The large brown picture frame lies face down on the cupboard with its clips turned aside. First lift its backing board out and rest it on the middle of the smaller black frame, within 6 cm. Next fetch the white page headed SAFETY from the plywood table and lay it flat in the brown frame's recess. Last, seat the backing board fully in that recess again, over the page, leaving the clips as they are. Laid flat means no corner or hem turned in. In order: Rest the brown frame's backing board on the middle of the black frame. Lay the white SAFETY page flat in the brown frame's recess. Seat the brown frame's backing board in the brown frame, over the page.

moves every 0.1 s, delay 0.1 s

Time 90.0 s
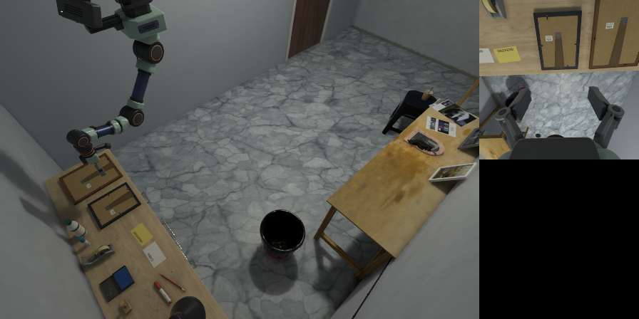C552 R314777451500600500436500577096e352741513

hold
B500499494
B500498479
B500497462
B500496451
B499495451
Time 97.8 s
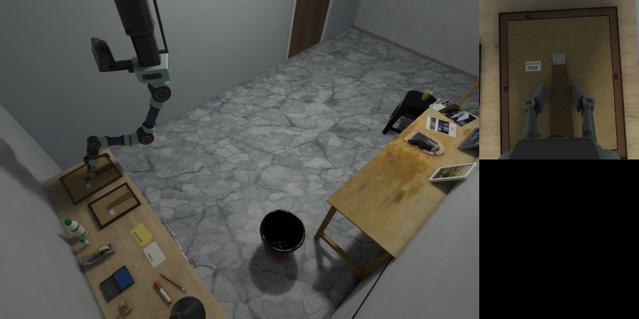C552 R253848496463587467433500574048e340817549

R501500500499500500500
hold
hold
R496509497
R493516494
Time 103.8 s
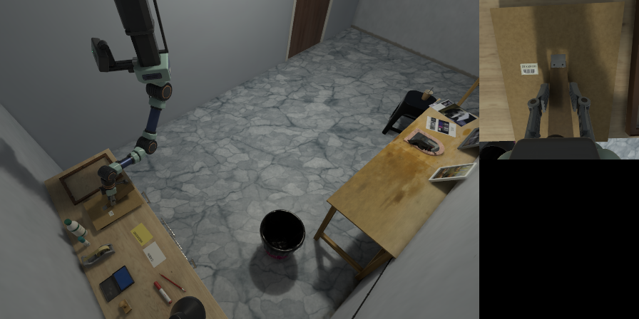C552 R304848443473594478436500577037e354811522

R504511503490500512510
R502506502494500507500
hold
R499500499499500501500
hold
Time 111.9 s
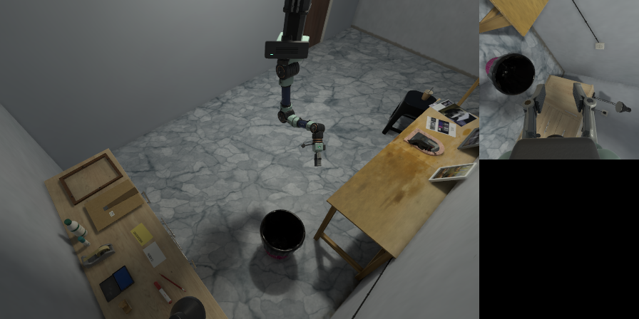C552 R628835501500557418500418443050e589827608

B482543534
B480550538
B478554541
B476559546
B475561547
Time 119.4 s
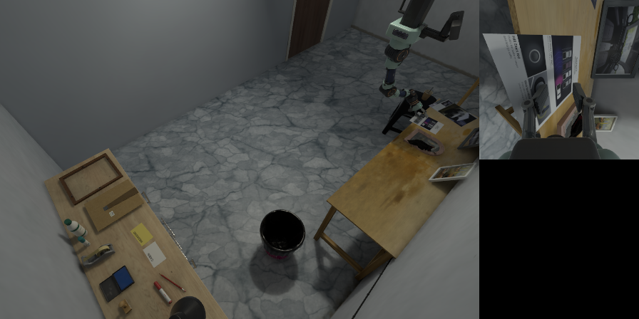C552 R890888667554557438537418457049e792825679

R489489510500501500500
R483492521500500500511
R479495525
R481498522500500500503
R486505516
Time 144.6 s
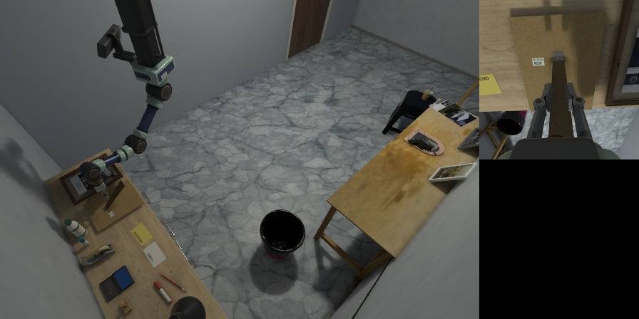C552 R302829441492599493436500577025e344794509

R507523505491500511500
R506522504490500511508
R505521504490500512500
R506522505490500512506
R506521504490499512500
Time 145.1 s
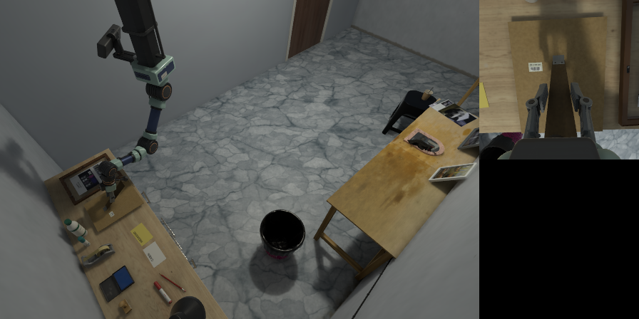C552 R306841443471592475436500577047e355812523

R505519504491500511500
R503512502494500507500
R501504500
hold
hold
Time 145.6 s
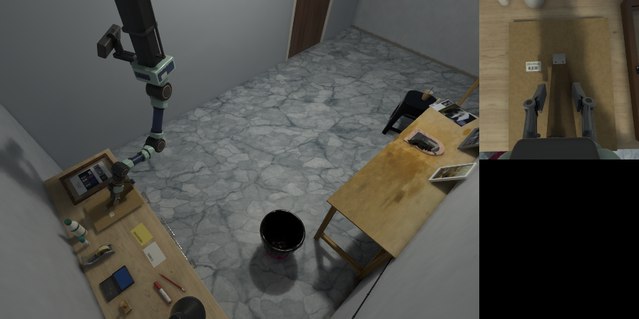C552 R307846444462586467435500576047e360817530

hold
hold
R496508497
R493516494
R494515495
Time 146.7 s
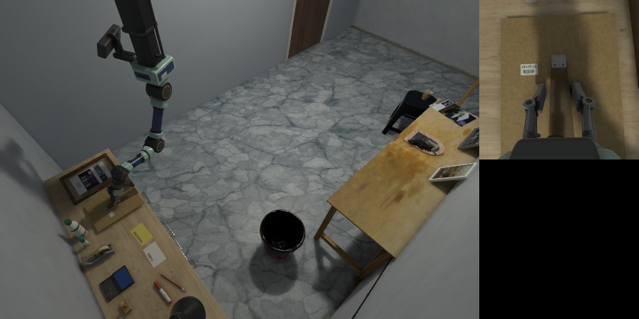C552 R305852443462587468436500577047e359817529

R501501500500500500490
R501502500500500500486
hold
hold
hold
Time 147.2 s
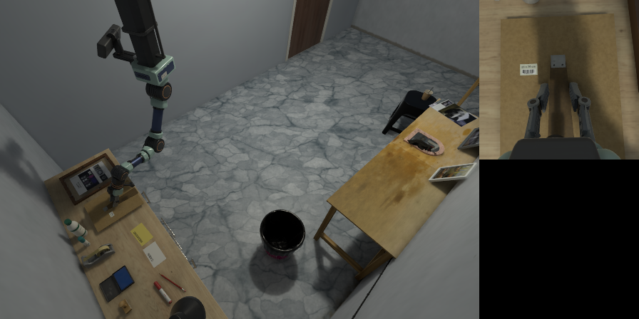C552 R305852443461586468436500577037e359817529

hold
R500500500502500498500
R500496499505500494500
R498491498508500490500
R495487496510500488500
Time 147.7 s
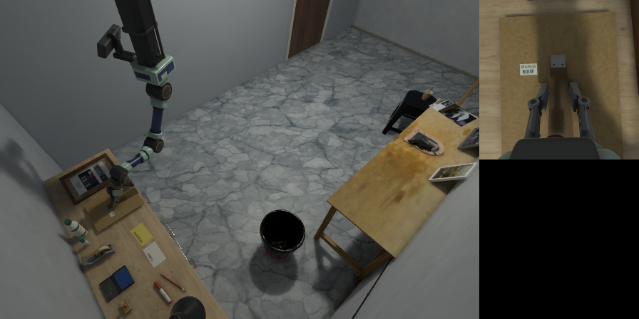C552 R305851443467590472436500577037e356813525

R494486495511500487500
R494485494512500486500
R493486494511500487500
R492488494510500488500
R495488496507500492500
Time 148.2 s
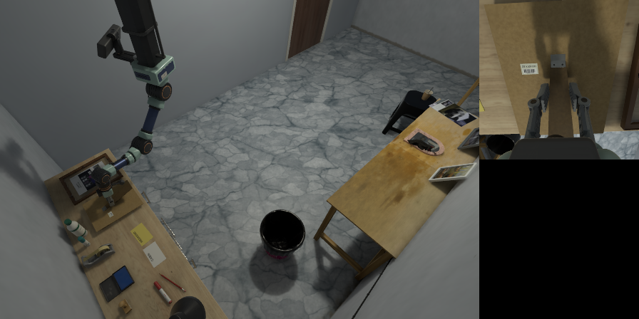C552 R302844440490599492436500576037e343795509

R500485500502500497500
R504483504
R505481505499500501500
R503476502
R501474500
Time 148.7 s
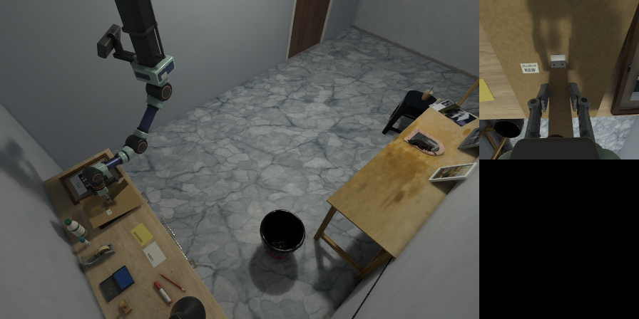C552 R302835441494600495435500576037e343793508

R499478499
R499489499
hold
hold
hold
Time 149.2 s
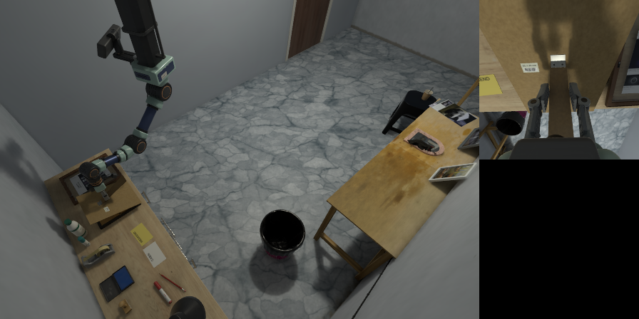C552 R302828440495600495435500576037e342791507

R483499512
R466499524
R458499529500499500500
R460498528
R462498528500500500500
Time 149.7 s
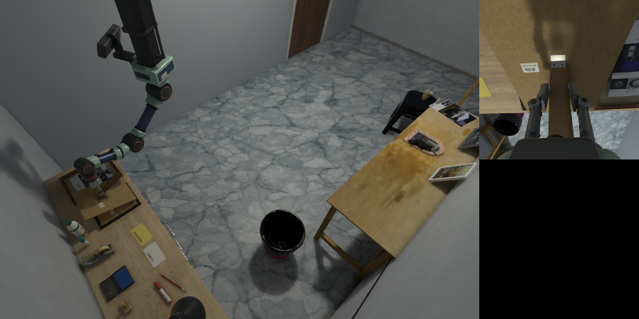C552 R288827450495600495435501576037e334792512

R462499530500500500500
R463500532500499500500
R465500533
R467500534
R467500536500500500500
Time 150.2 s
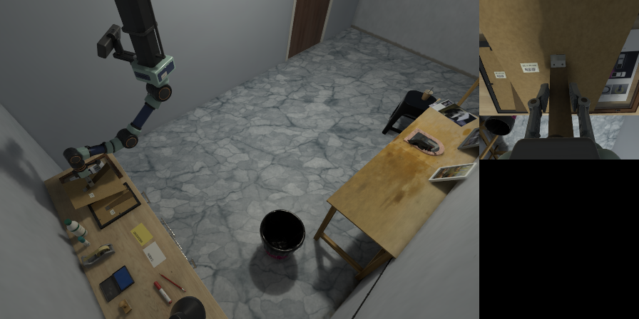C552 R268827467495600494434501575037e324791521

R469501537
R470501538500499500500
R470501539
R473502535
R484507522
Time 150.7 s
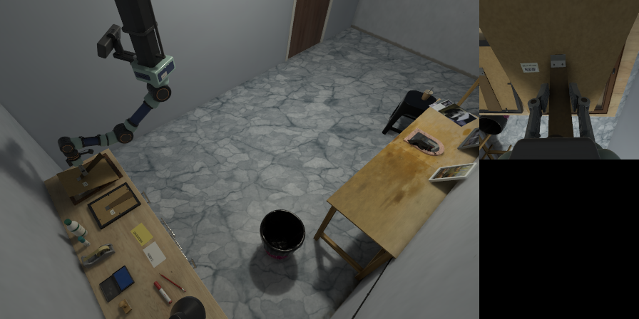C552 R252828488496600494433502574037e316790532

R496511508
R501512500
R500510500
R498507502
R498505503
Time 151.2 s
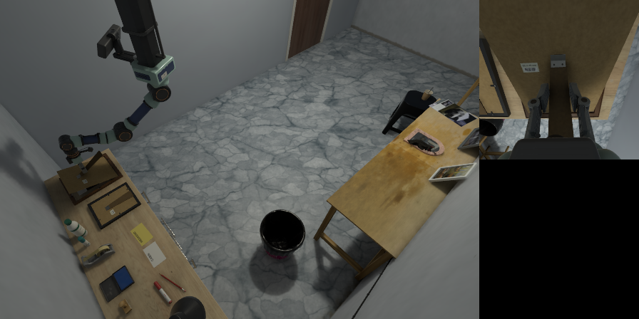C552 R249833492496600494433502574037e316792533

R499506502501500501500
R501509500
R502514499501500501500
R501517498
R500518498
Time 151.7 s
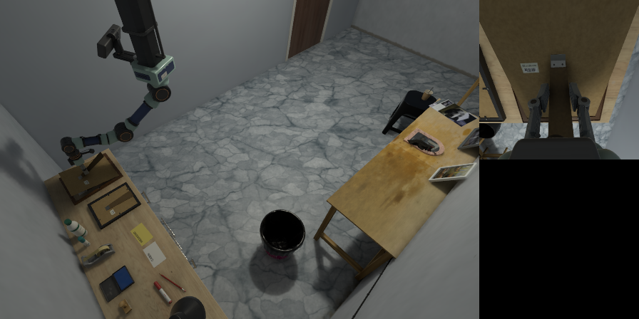C552 R249839493495600496433500574037e317793533

R500517500499500501500
R502515501498500502500
R503514502496500504500
R503512503493500508500
R504509504490500511500
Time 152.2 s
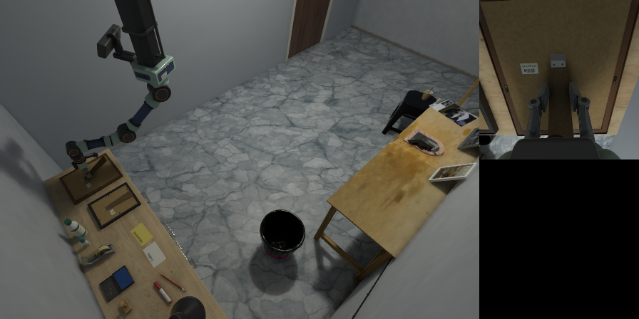C552 R250848493490599491433500574037e323801537

R505508504488500513500
R504508504489500513500
R503508503489500513500
R502508502490500511510
R501505501494500507500
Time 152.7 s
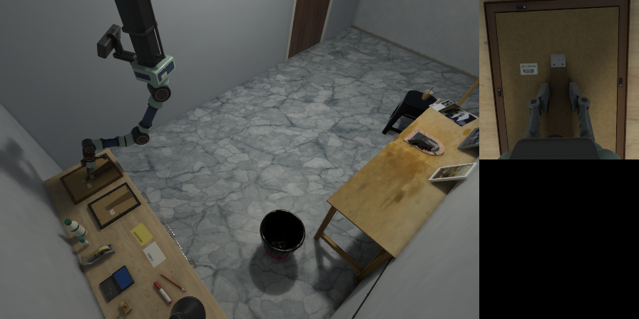C552 R252852494467590471433500574037e338816548

hold
hold
hold
hold
R503489502
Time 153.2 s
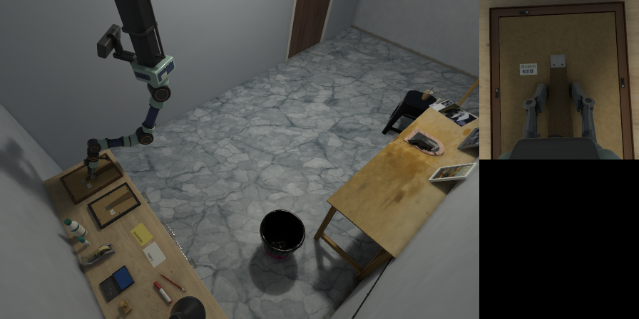C552 R252853495464588468433499574047e339817548

R505479505
R509475508500500499500
R513473511501500498500
R517473516503500497500
R520471519503500496500
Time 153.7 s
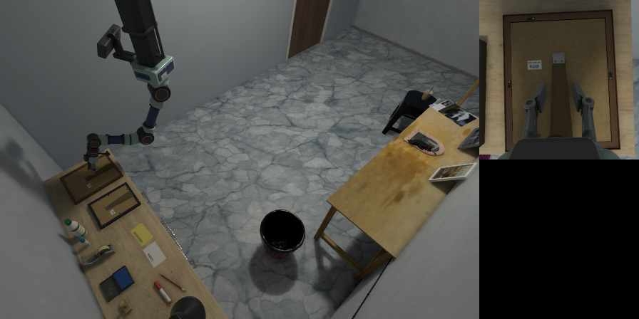C552 R257841499465588469433500574047e340818550

R522471520503500496500
R521473519503500496500
R513483512
hold
hold
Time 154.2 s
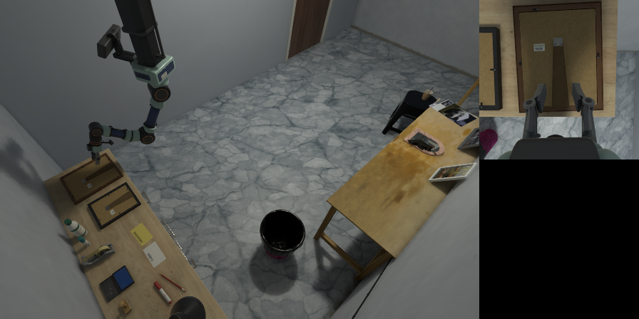C552 R266829507469591472433500574047e341818551

hold
R501500500
hold
hold
hold
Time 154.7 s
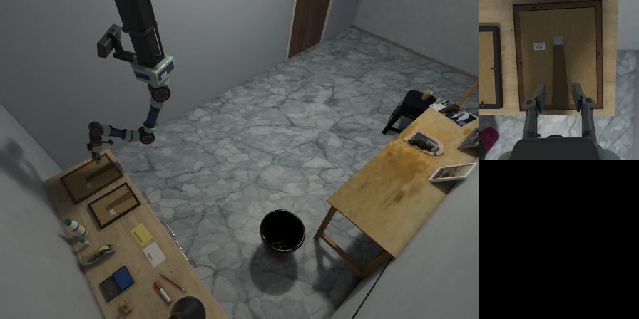C552 R266829507470591473433500574047e341818551

hold
hold
hold
hold
hold
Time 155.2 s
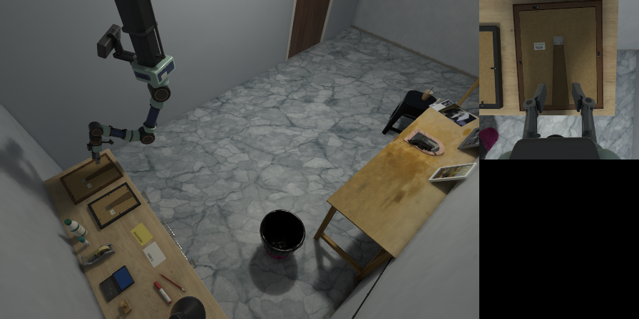C552 R266829507470591473433500574047e341818551

done
